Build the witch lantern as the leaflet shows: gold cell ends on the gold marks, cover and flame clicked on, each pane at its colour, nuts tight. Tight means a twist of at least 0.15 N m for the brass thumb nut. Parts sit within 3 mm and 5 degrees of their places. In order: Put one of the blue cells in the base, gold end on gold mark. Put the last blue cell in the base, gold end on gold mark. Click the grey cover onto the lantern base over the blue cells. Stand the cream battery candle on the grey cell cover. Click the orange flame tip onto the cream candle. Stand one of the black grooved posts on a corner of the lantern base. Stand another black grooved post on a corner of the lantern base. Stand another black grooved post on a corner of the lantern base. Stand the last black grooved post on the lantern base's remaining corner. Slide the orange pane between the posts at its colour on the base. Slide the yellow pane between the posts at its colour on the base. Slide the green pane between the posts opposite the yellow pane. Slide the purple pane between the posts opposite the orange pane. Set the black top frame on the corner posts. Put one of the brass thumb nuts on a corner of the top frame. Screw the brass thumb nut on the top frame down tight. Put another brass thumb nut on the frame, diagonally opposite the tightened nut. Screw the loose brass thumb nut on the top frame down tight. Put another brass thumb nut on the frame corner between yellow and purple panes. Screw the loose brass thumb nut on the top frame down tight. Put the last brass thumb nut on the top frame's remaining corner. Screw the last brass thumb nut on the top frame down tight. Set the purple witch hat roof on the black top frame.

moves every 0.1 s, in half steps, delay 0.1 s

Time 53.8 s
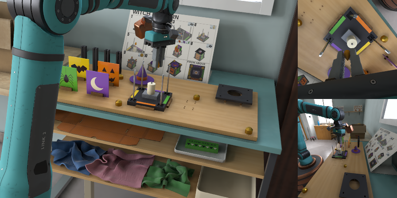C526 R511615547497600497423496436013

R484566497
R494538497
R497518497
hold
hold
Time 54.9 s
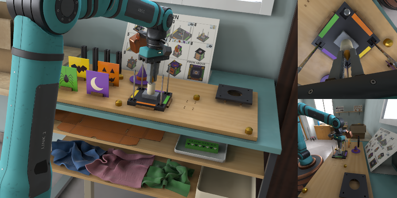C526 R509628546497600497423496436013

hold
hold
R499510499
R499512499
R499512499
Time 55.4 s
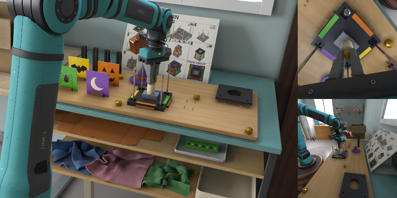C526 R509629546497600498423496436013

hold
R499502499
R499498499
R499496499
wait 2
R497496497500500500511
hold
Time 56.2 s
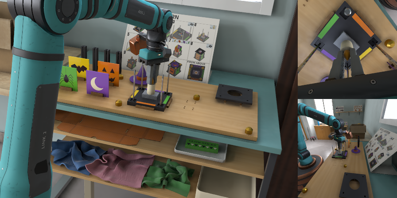C526 R509629546497600497423496436015

hold
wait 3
R499476499
R499452501
R491418513500496500500
R482398529501492499500
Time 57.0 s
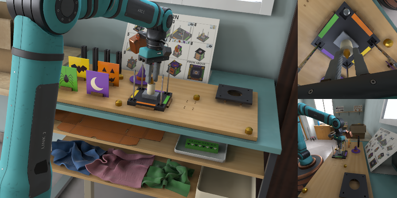C526 R508627546497600497423496436024

R467400557501484499500
R454416580501478499500
R443450602501472499500
R436478612501468499500
R432502617501468499500
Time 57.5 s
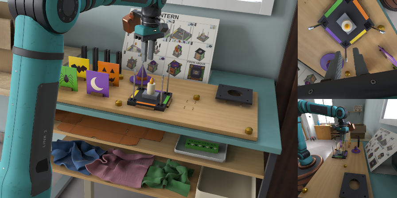C526 R502610558498600498430497428024

R431514618501468499509
R431522618503468500500
R432524619503468500500
R434526618503468500500
R434526618503468500500
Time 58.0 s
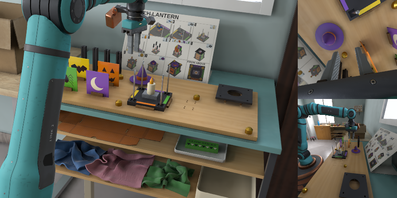C526 R489612581499600498448498414033

R437524608503470500500
R443522599503472500500
R454516577503478500500
R467512557503484500500
R482506532
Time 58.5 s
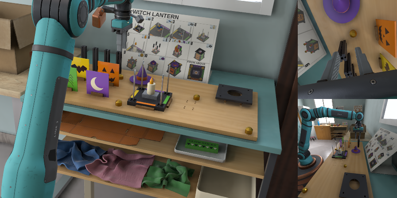C526 R477617603500600499467499406033

hold
hold
hold
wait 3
R503496497
hold
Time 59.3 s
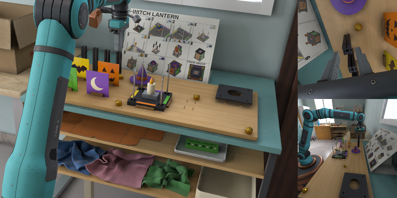C526 R474618607500600500470500405033

hold
hold
hold
R500512497500498500500
R500528497
R500544497
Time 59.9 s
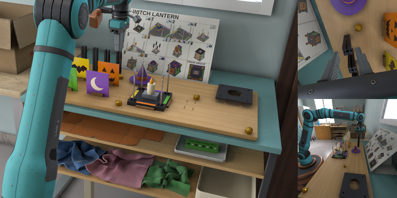C526 R474619607500600500471500404033

R500550497
R500546497
R500536497
hold
R500508497
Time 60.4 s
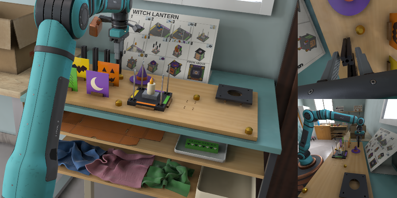C526 R474628607500600500471500404033

hold
hold
R501496499500500500467
hold
hold
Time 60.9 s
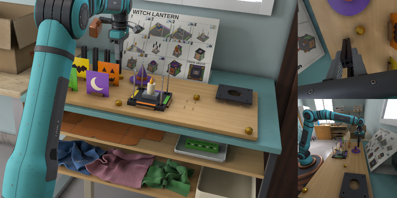C526 R474629607500600500471500404020

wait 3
R500476497
R501450496
R506416484
R515394468
R530388446
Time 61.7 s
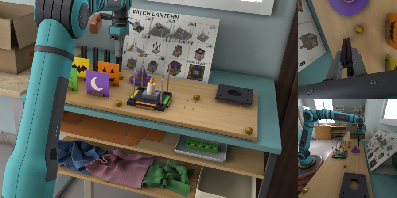C526 R475623607500600500471500404020

R540392426
R549404410
R556412400
R560422395
R561428391
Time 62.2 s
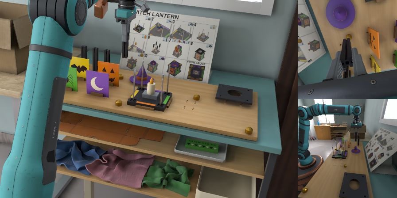C526 R483603593500600500471500404020

R561434388
R562440386
R558458391
R555478401
R539506430
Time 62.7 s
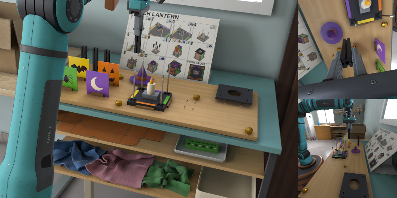C526 R495590571500600500471500404020

R522522458
R509522481
hold
hold
hold
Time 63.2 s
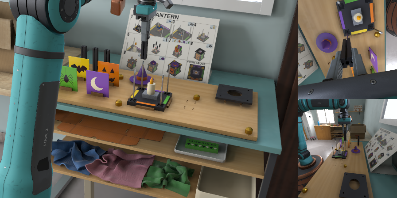C526 R500593562500600500471500404020

R499498499
hold
hold
hold
R497498500
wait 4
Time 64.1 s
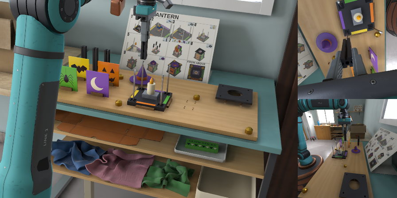C526 R500593562500600500471500404020

R499504499
R497512497
R497518497
R497518497
R499512499
hold
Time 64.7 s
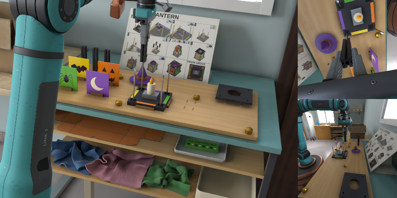C526 R500596562500600500471500404020

hold
hold
hold
R500518497
R500542497
R500574497
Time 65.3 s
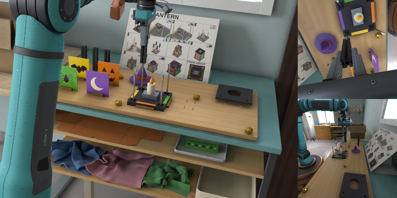C526 R500598562500600500471500404020

R499596499
R499606499
R499606499
R499588499
R499568499
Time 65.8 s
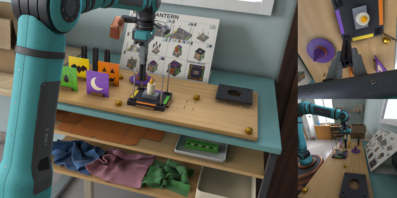C526 R500618562500600499471500404020

R499548499
R500532497
R500520497
hold
hold
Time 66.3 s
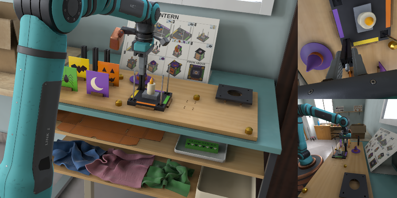C526 R500627562500600500471500404020

R499500499
hold
hold
R499500499499500501511
hold
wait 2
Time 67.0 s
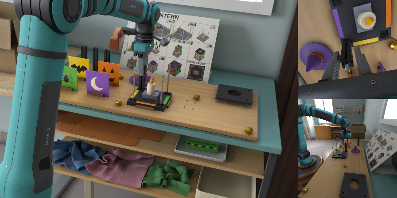C526 R500627562500600499471499404031

hold
hold
R499474499
R497446500
R490408508
R481390521
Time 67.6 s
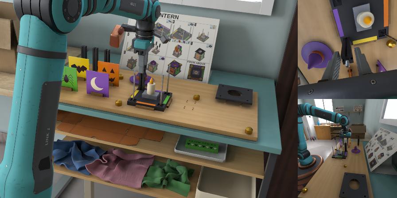C526 R500623562500600499471499404031

R460404550
R439434577
R421476599
R412506609
R409522612501500499500
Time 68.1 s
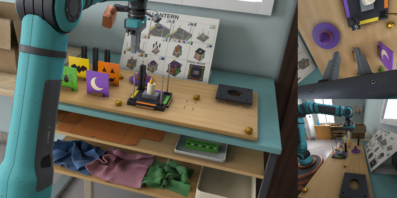C526 R490608575500600499471499404031

R409528612503500500503
R409528612
R411528611
R416528608
R423526597
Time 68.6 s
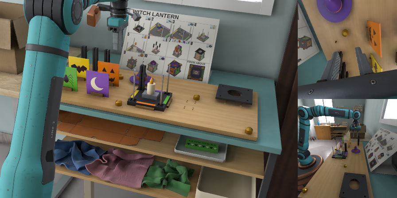C526 R472614598500600500471500404034

R439520577
R455514556
R473506532
hold
hold
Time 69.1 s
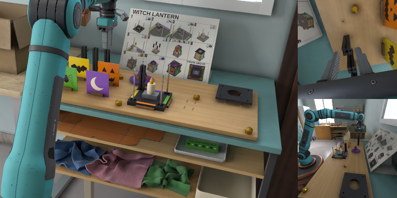C526 R461618611500600500471500404034

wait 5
R503496497
hold
hold
hold
hold
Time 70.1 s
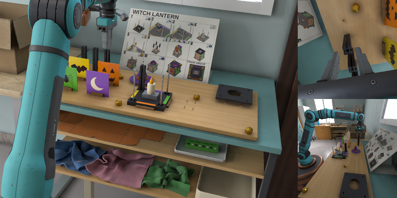C526 R461618611500600500471500404034

R501512496
R501528496
R501544496
R501550496
R501546496
R501536496
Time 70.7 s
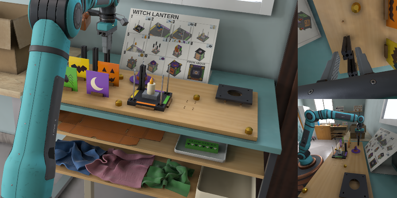C526 R461624611500600500471500404034

hold
R501508499
hold
hold
hold
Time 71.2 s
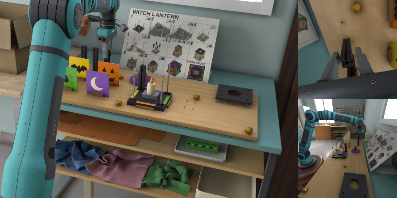C526 R461629611500600500471500404034

hold
R500496497500500500467
hold
hold
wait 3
R501476499
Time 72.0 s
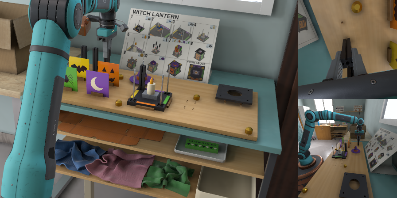C526 R461629611500600500471500404020

R503452497
R509416490
R522394479
R543392458
R565404440
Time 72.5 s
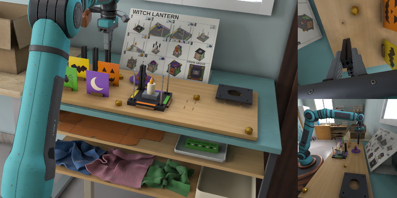C526 R463617609500600500471500404020

R581424425
R592438416
R596448412
R599454409
R599454409
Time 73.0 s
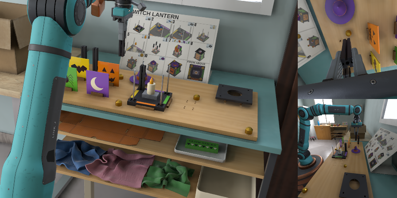C526 R480603595500600500471500404020

R599454409
R597454410
R597452410
R597454410
R599456409
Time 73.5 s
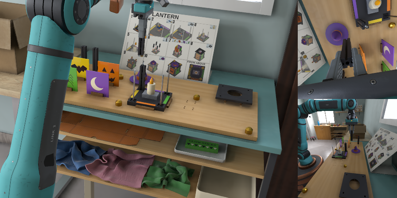C526 R500594577500600500471500404020

R599460409
R597468410
R591484415
R580504424
R557522446
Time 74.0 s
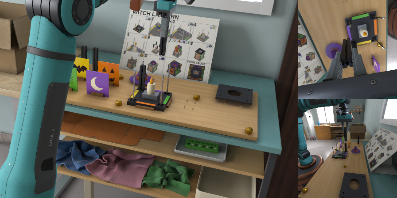C526 R520588559499600500471500404020

R531530469
R512524487
hold
hold
hold
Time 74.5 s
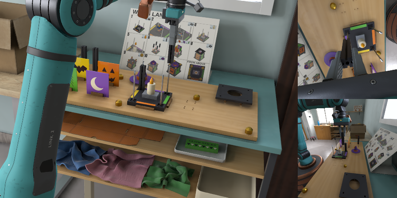C526 R526593554500600500471500404020

hold
hold
hold
R494498500
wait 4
R497504497
R496512499
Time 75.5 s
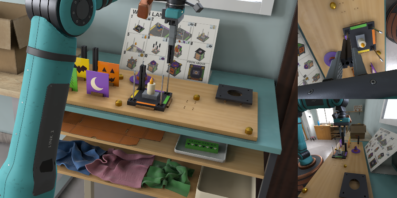C526 R525593555500600500471500404020

R496518499
R497516500
R499510499
R499508499
R499508499499500501500
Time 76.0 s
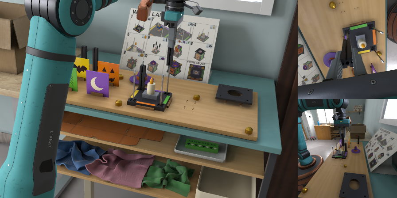C526 R525595554500600500471500404020

hold
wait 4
R499506499
R500504497
hold
R497504497
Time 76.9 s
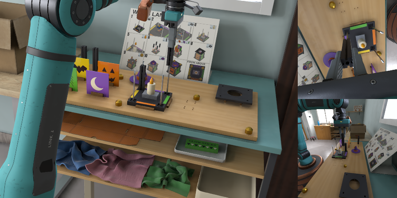C526 R525595554500600500471500404020

R496504499
hold
R497504500
R499504501
hold
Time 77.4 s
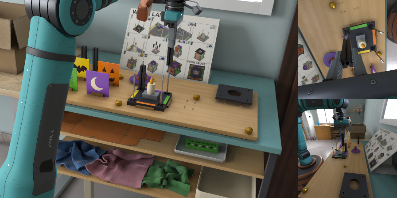C526 R525595555500600500471500404020

R501504499
hold
hold
R501502496
R500502494
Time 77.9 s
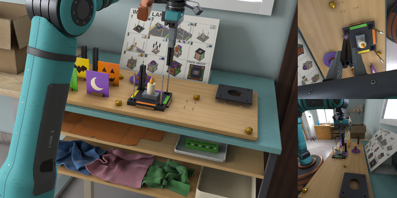C526 R525595555499600500471499404020

hold
R497504494
hold
R497498497
R499500499
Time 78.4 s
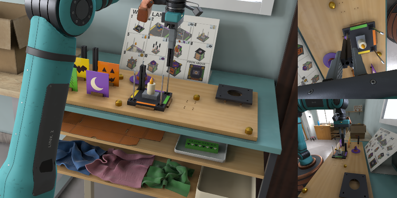C526 R525596554500600500471500404020

R499502499
R499506499500500500500
R499506499
R499506499
R499506499501500501500
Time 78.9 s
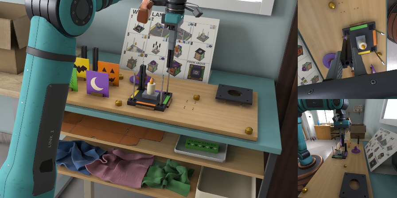C526 R525597554500600500471500404020

R497508500
R497508497
R496508499
R496506499
R499506499499500501500
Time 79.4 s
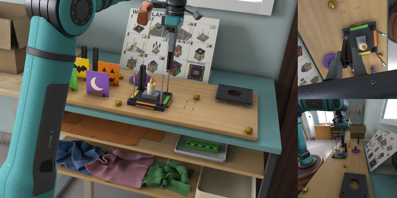C526 R525599554499600500471500404020

R499508499
R499508499
R497508497
R497506497499500499500
R497506497
